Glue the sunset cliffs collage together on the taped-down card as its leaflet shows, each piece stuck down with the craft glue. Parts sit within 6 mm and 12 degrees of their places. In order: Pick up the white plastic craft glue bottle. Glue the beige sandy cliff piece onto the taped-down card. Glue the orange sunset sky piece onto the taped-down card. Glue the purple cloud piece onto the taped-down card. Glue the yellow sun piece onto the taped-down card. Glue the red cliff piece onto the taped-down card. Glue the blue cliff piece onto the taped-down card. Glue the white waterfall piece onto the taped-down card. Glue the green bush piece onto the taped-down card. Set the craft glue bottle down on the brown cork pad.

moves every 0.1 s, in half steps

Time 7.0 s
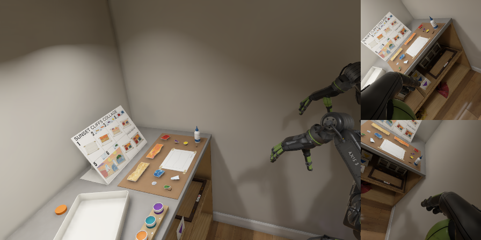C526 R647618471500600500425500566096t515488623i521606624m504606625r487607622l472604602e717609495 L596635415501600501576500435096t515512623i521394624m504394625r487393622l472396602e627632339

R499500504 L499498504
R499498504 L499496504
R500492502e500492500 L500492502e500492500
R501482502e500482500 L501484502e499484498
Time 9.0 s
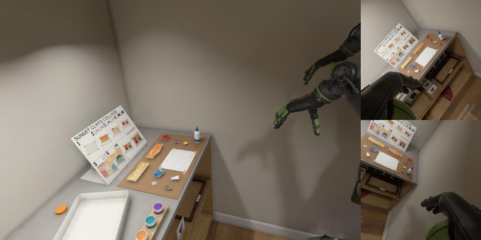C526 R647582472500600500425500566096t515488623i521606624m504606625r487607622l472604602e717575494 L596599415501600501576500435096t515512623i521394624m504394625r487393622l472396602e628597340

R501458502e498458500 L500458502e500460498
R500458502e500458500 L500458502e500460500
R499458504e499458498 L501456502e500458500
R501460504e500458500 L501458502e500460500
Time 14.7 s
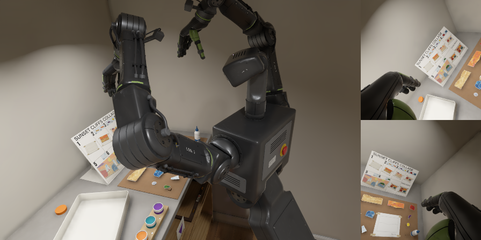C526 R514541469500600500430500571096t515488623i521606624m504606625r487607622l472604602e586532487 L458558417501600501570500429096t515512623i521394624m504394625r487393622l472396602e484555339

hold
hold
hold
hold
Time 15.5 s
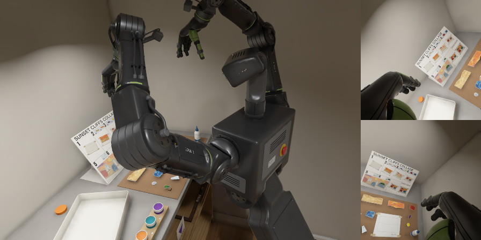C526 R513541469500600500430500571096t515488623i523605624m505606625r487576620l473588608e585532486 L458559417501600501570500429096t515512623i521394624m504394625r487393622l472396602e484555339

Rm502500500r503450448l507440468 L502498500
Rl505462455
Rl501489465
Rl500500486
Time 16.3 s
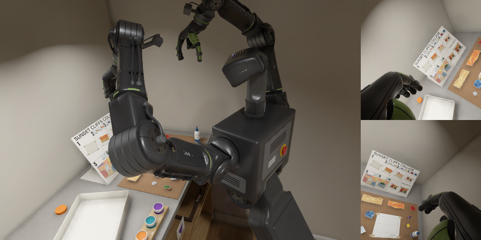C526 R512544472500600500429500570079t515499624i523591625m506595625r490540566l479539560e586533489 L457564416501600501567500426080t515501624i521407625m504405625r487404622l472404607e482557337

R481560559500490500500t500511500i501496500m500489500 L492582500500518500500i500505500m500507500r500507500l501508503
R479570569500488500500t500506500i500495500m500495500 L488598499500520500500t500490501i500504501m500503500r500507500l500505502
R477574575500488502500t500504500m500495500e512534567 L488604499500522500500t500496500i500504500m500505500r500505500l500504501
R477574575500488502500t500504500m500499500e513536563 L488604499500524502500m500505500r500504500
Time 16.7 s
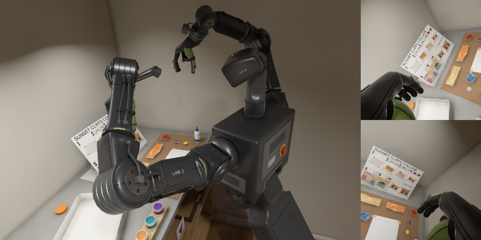C526 R507560487500600500423500564064t515507624i524586625m506587625r490540566l479539560e588540504 L455586416501600501555500416064t515492625i521414626m504412625r488413622l473412610e472575332

R478574571500488500500t500510500i500496500m500496500r500500498l501501498e507540562 L488604497498524501500t500491500i500504500m500503500
R478574571500486500500t500503500i500498500m500498500r500500499l500501500e504544559 L490606498498524500500t500501500i500501500
R478574573500488500500t500497500i500501500m500499500r500500501e504546557 L490606498500522500500t500491499i500506500m500503500
R480574573500488502500i500502500r500500501l500500501e503548552 L490606498500522502500t500504499i500499500m500501500
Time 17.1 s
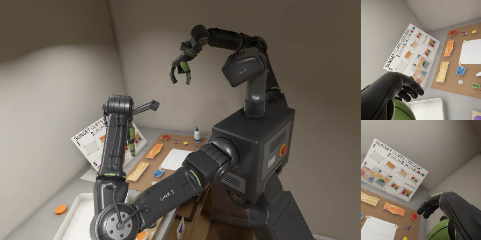C526 R501577503500600500417500556059t515510624i524584625m506585625r490540566l478540560e589549517 L452609415500600501539501408054t515486625i521418626m504415625r488414622l473412609e461603333

R478574573500488502500e504548549 L490604498500524502500
R480574573500488500500t500499500 L493604502498524500500e501644539
R480574571500488500500 L496602509499522498500e525608515
R481574569501488502500 L505592528504516493500e531568499
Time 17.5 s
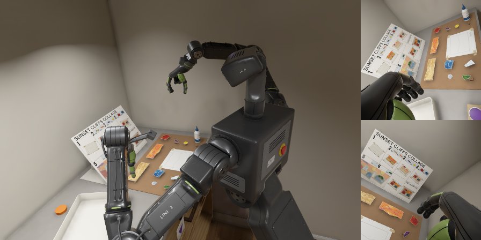C526 R496591517501600500413501549062t515508624i524585625m506585625r490540566l479539560e589560526 L450630416501600501525500403061t515491624i521415626m504415625r488414622l473412609e460634340

R481574569501488502500 L519574554509510488500
R480574571500488500500 L528550577510502484500
R478574573500488500500 L535530591513494481500
R477576575500488502500 L538516596514490477500e470498538
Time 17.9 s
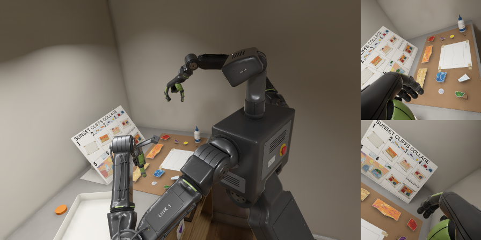C526 R490610534501600500408501539062t515508624i524585625m506585625r490540566l479539560e588571534 L457643434515598509523505403061t515491624i521415626m504415625r488414622l473412609e461637342

R478574573501488502500 L540512597516490477500e470522561
R478574571501488502500 L541510599516490477500e477542577
R479574569500488500500 L542510597516488477500e485552585
R478574571500488500500 L542510597516488477500
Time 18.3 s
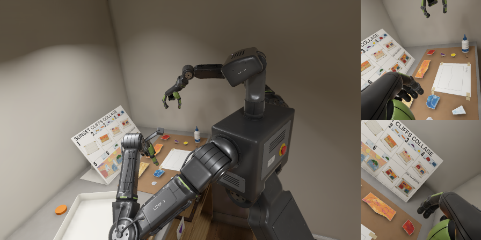C526 R485625548501600500405501531062t515508624i524585625m506585625r490540566l479539560e584582538 L465645453529594519530510405061t515491624i521415626m504415625r488414622l473412609e455645358

R478574571501488502500 L542512597516490477500
R479572569501488502500e466548504 L542512597514490477500
R480570565500488500500 L540512597514488477500
R483558553502490500500 L540512597516488477500
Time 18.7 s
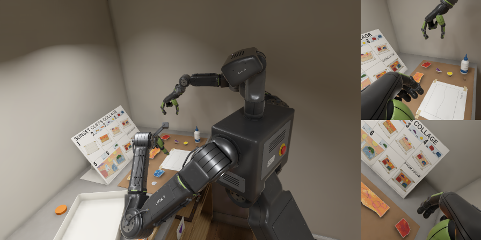C526 R480643565501600499402501521062t515508624i524585625m506585625r490540566l479539560e576594539 L476649478544584532540514409061t515491624i521415626m504415625r488414622l473412609e457656376

R488542538501494502500 L540514597514490477500
R495522521501496502500 L542514595514490479500
L542512595514488479500
L540514597514488477500
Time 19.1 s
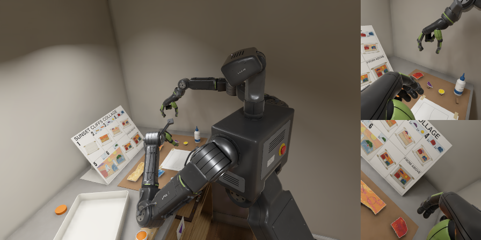C526 R478648569500600500402500518062t515508624i524585625m506585625r490540566l479539560e572599538 L484651497553574542548515413061t515491624i521415626m504415625r488414622l473412609e465665393

L540514597516490477500
L540516595516490477500
L537516590514488479500
L531512576511490482500e533508548
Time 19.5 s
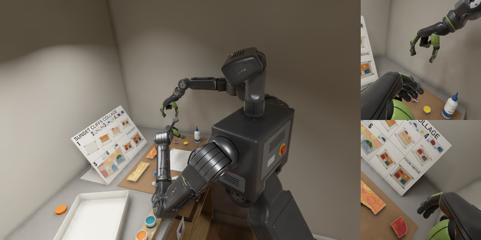C526 R478647570500600500402500519062t515508624i524585625m506585625r490540566l479539560e572599538 L494655520562558553557515419061t515491624i521415626m504415625r488414622l473412609e477671407

L521506555508492485500e507494531
L511504530e496492516
L504500509503498497500e497496505
hold
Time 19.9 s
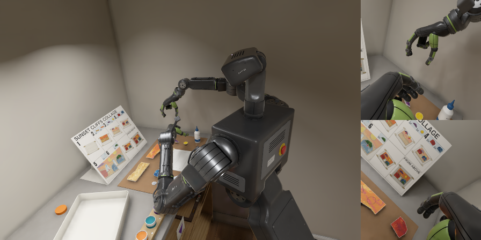C526 R478647569500600500402500519062t515508624i524585625m506585625r490540566l479539560e572599538 L497656526563553557559514421061t515491624i521415626m504415625r488414622l473412609e478670411

hold
L499498498
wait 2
R501496496 L499496496
R501494494
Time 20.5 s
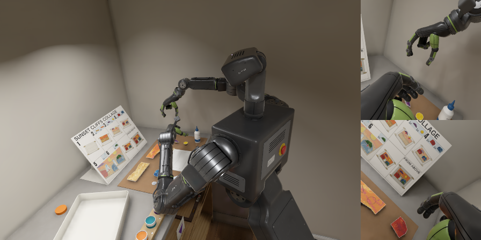C526 R478647569500600500402500519062t515508624i524585625m506585625r490540566l479539560e572599538 L496656526563553557559514421061t515491624i521415626m504415625r488414622l473412609e478670411

hold
hold
hold
Le476484496
L500496498e441460487
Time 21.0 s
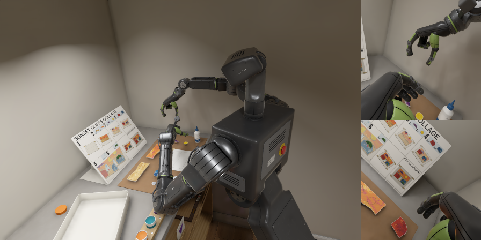C526 R478647569500600500402500519062t515508624i524585625m506585625r490540566l479539560e572599538 L496655526563553557559514421061t515491624i521415626m504415625r488414622l473412609e476669411

Le423442485
L499496498e425434487
Le432430491
Le441428496
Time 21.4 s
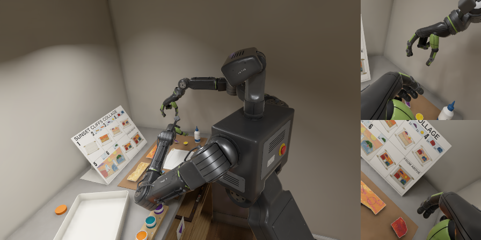C526 R478647569500600500402500519062t515508624i524585625m506585625r490540566l479539560e572599538 L496655526563553557559514421061t515491624i521415626m504415625r488414622l473412609e460656408

L500496498e449426500
Le456426503
L500496498500498500500e463428507
Le469430509
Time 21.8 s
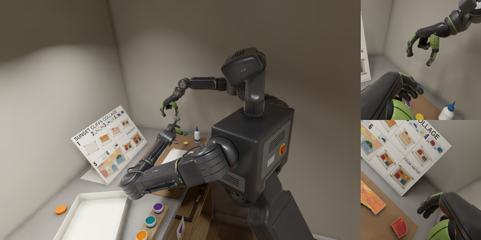C526 R478647569500600500402500519062t515508624i524585625m506585625r490540566l479539560e573599538 L496655526563553557559514421061t515491624i521415626m504415625r488414622l473412609e451641409

Le475432510
Le481434512
L500496498502500500500e486434515
L500496498e490438516
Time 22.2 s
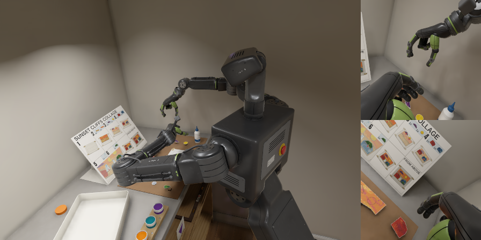C526 R478647569500600500402500519062t515508624i524585625m506585625r490540566l479539560e573599538 L496655526563553557560514421061t515491624i521415626m504415625r488414622l473412609e446627411

Le494442517
L502496499e498448518
Le501446521
Le504446524
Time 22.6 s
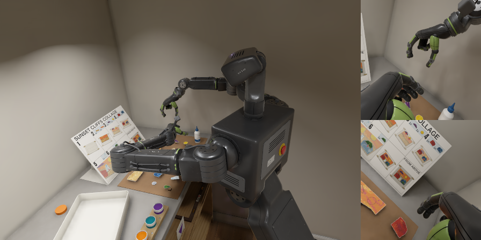C526 R478647569500600500402500519062t515508624i524585625m506585625r490540566l479539560e573599538 L496655526563553557560514421061t515491624i521415626m504415625r488414622l473412609e445615414

L502496499e502446523
L502496499500500498500e509450523
L502496499e507464514
Re494504499
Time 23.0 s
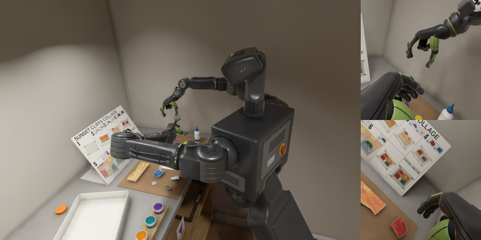C526 R478647569500600500402500519062t515508624i524585625m506585625r490540566l479539560e573599538 L496655526563553557560514421061t515491624i521415626m504415625r488414622l473412609e447605418

hold
hold
hold
L504512509502502499500
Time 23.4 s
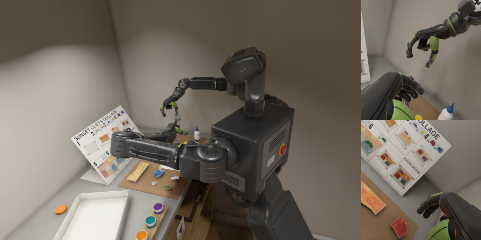C526 R478647569500600500402500519062t515508624i524585625m506585625r490540566l479539560e573599538 L496656526563553557560514421061t515491624i521415626m504415625r488414622l473412609e447604418

L509528523505502495500e506574510
L515546539508502492500e516618512
L516558551511502490500e533646515
L517564556513504491500e553652517
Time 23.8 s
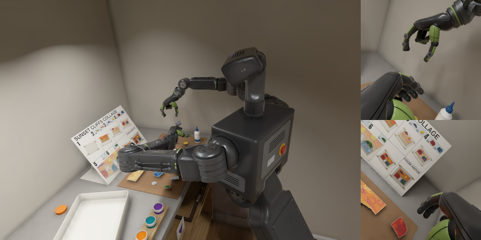C526 R478647569500600500402500519062t515508624i524585625m506585625r490540566l479539560e573599538 L499665535567546558559515420061t515491624i521415626m504415625r488414622l473412609e450626421

L516564553513502491500e568640517
L513552540510500492500e566608515
L510534525506500493500e553570511
L505514512e529534507
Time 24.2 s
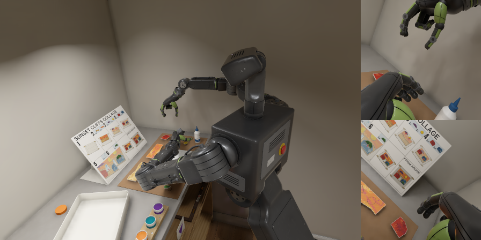C526 R478647569500600500402500519062t515508624i524585625m506585625r490540566l479539560e573599538 L502675544571538560558517420061t515491624i521415626m504415625r488414622l473412609e463649424

Le512514503
L500498498502498500500
L501498496
hold
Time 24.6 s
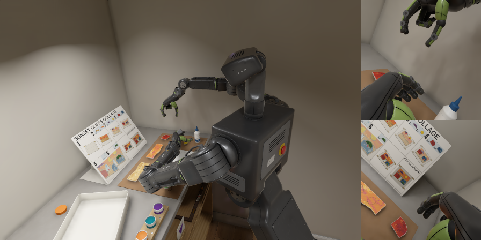C526 R478647569500600500402500519062t515508624i524585625m506585625r490540566l479539560e573599538 L503676545571537560559517421061t515491624i521415626m504415625r488414622l473412609e465651424

hold
hold
hold
L503496497
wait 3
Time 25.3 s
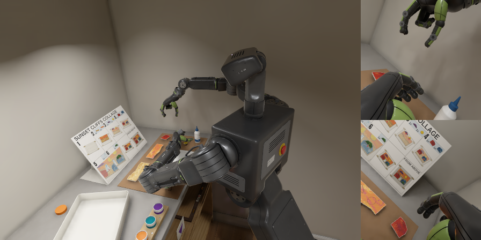C526 R478647569500600500402500519062t515508624i524585625m506585625r490540566l479539560e573599538 L503676545571537560559517421061t515491624i521415626m504415625r488414622l473412609e465651424

L511502507
L525506516
L539510524
L545514528
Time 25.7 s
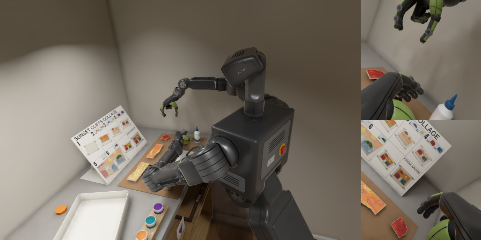C526 R478647569500600500402500519062t515508624i524585625m506585625r490540566l479539560e573599538 L508677548571537560559517421061t515491624i521415626m504415625r488414622l473412609e469653427

L545516528
L539516526500500500500
L537516524
L534514521t500493500i500505500m500506500r500506500l500506500
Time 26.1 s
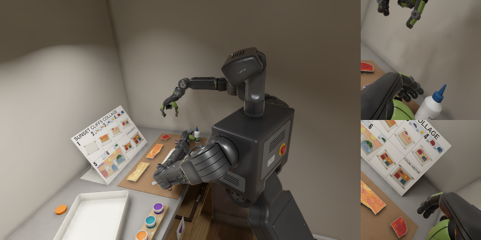C526 R479647569500600500402500519062t515508624i524585625m506585625r490540566l479539560e573599538 L517682555571537560558517421061t515491624i521415626m504415625r488414622l473412609e479657434

L531512518t500487500i500511500m500512500r500512500l500512500
L525510515i500511500m500512500r500512500l500511500
L521508514t500497500i500501500m500501500r500505500l500504500
L518506511t500494499i500503499m500501499r500503500l500502500
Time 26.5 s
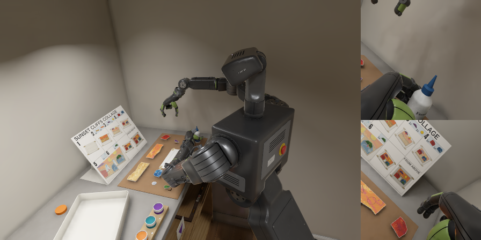C526 R478647569500600500402500519062t515508624i524585625m506585625r490540566l479539560e572599538 L523684559571537560558518421040t515480624i521425626m504426625r488426622l473424609e486658438

Lt500502500i500502500m500501500
L502498499t500497500i500505500m500504500l500502500
Lt500500501i500502500
Lt500497500i500502500m500501500r500504500l500505500
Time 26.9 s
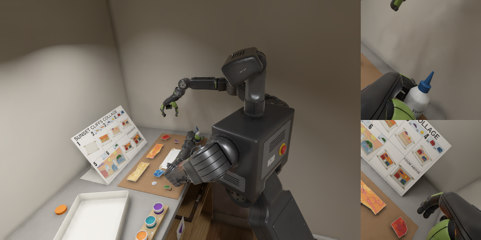C526 R478647569500600500402500519062t515508624i524585625m506585625r490540566l479539560e572599538 L524685560571537560558518421035t515478624i521428625m504428625r488427622l473426609e488659438

Lt500497500i500505500m500504500r500505500l500504500
Lt500496500m500505500r500505500l500504500
Lt500496500i500505500m500505500r500505500l500505500
Lt500496500i500505500m500505500r500505500l500505500
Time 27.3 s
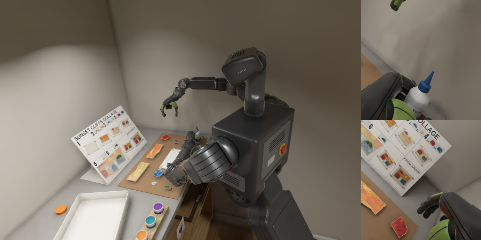C526 R478647569500600500402500519062t515508624i524585625m506585625r490540566l479539560e572599538 L524685560571537560558518421026t515474624i521433625m504432625r488433622l472431609e488659438

Lt500496500i500505500m500505500r500505500l500505500
Lt500496500i500506500m500505500r500505500l500506500
Lt500496500i500506500m500505500r500505500l500506500
Lt500496500i500506500m500505500r500505500l500506500
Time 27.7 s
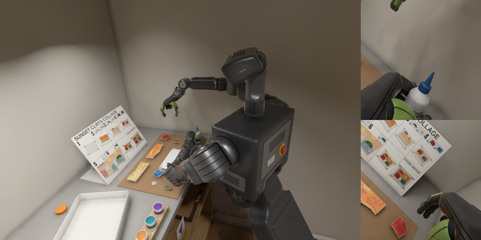C526 R478647569500600500402500519062t515508624i524585625m506585625r490540566l479539560e572599538 L524685560571537560558518421015t515470624i521440626m504438625r488440622l473438610e488659439

Lt500496500i500506500m500505500r500505500
Lt499501500i500501500m500505500r500505500l500501499
Lm500505500r500506500
Lm500505500r500501499
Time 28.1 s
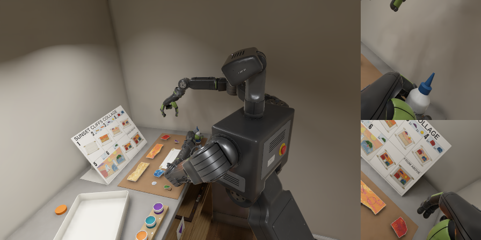C526 R478647569500600500402500519062t515508624i524585625m506585625r490540566l479539560e572599538 L524685560571537560558518421012t515471625i521443626m504445625r487445622l473440609e488659439

Lt500497499i500502499m500500499r500502499
Lt500493498i500505498m500500499r500502499l499500500
Lt501489497i500506498m500500499r500502499
Lt501488497i500506498m500502499r501502499
